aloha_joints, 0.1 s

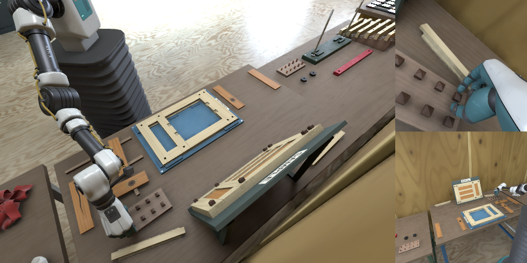R joints 26 44 40 29 -42 17, 427 -708 856, 0 0 -100, 71 -71 -1, 10, tips 15 29 124, 15 65 125, 6 44 75, -10 40 66, -21 39 60. Torso joints 437. Base. Camera 718 -814 1560, -16 60 -79, 98 18 -6
[0.451, 0.776, 0.703, 0.513, -0.735, 0.303, 0.11, 0.015, 0.029, 0.124, 0.015, 0.065, 0.125, 0.006, 0.044, 0.075, -0.010, 0.040, 0.066, -0.021, 0.039, 0.060, 0.437, 0.000, 0.000, 0.000]

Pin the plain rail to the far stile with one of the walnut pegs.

[0.452, 0.775, 0.703, 0.511, -0.736, 0.305, 0.10, 0.015, 0.032, 0.124, 0.015, 0.063, 0.125, 0.006, 0.044, 0.074, -0.010, 0.040, 0.066, -0.021, 0.039, 0.060, 0.437, 0.000, 0.000, 0.000]
